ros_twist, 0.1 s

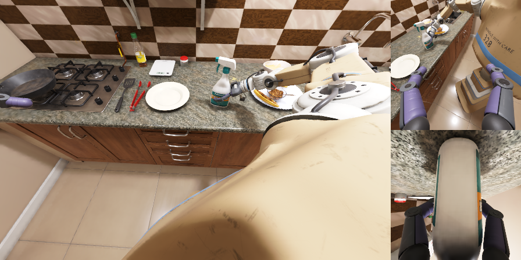R 438 -545 60, 70 44 -56, -52 85 1, 45, tips 0 -30 145, 0 31 146. L 325 80 407, -31 -81 -50, -94 34 2, 122, tips 0 70 146, 0 -69 147. Camera 74 -52 553, 43 -39 -81, -67 -74 0

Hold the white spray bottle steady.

right_twist: {linear: {x: -0.002, y: 0.039, z: 0.117}, angular: {x: 0.00, y: 0.00, z: 0.00}}
right_gripper: {position: 0.029}
right_thumb: {thumb_x: 0.000, thumb_y: 0.000, thumb_z: 0.000}
right_index: {index_x: 0.000, index_y: 0.000, index_z: 0.000}
left_twist: {linear: {x: 0.000, y: 0.000, z: 0.000}, angular: {x: 0.00, y: 0.00, z: 0.00}}
left_gripper: {position: 0.107}
left_thumb: {thumb_x: 0.000, thumb_y: 0.022, thumb_z: 0.014}
left_index: {index_x: 0.000, index_y: 0.004, index_z: 0.023}
